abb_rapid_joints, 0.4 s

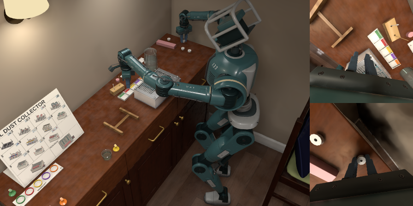R joints 82 87 -97 66 -84 77 -147, 349 -664 14, 0 0 -100, -81 -58 0, 24. L joints 94 2 -82 43 87 -98 51, 599 43 154, 0 0 -100, 19 -98 0, 20. Torso joints 377. Base. Camera 169 1394 1359, 15 -70 -70, -99 -17 -4
T_ROB_R: MoveAbsJ [82.4,87.2,-96.9,66.1,-84.3,76.7,-147.1], vmax, fine, tool0;
T_ROB_R: g_MoveTo 23.6;
T_ROB_L: MoveAbsJ [93.8,2.3,-82.3,43.0,86.8,-97.9,51.3], vmax, fine, tool0;
T_ROB_L: g_MoveTo 19.6;
Set_torso [377.0];
Set_base [0.0,0.0,0.0];

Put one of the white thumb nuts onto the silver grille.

T_ROB_R: MoveAbsJ [85.6,88.7,-93.0,69.6,-87.4,83.2,-144.7], vmax, fine, tool0;
T_ROB_R: g_MoveTo 0.0;
T_ROB_L: MoveAbsJ [93.8,2.4,-82.3,43.1,86.8,-97.9,51.4], vmax, fine, tool0;
